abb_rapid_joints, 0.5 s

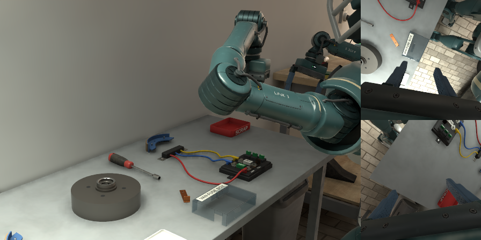R joints 40 85 -23 112 -71 92 -110, 377 -359 205, 12 35 -93, 64 69 34, 110. L joints 124 61 -84 127 -54 108 -9, 289 226 310, 0 0 -100, -99 -15 0, 60. Torso joints 346. Base. Camera -296 1274 652, 57 -76 -31, -79 -61 2
T_ROB_R: MoveAbsJ [40.1,84.8,-22.7,112.4,-71.4,92.2,-110.3], vmax, fine, tool0;
T_ROB_R: g_MoveTo 110.0;
T_ROB_L: MoveAbsJ [123.9,60.8,-83.6,126.7,-53.9,107.7,-8.7], vmax, fine, tool0;
T_ROB_L: g_MoveTo 60.2;
Set_torso [346.4];
Set_base [0.0,0.0,0.0];

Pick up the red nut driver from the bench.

T_ROB_R: MoveAbsJ [54.9,66.2,-41.1,100.3,-76.5,84.2,-74.1], vmax, fine, tool0;
T_ROB_L: MoveAbsJ [123.8,60.9,-83.7,126.8,-54.0,107.5,-8.7], vmax, fine, tool0;
Set_torso [347.3];
Set_base [-0.1,0.0,0.0];
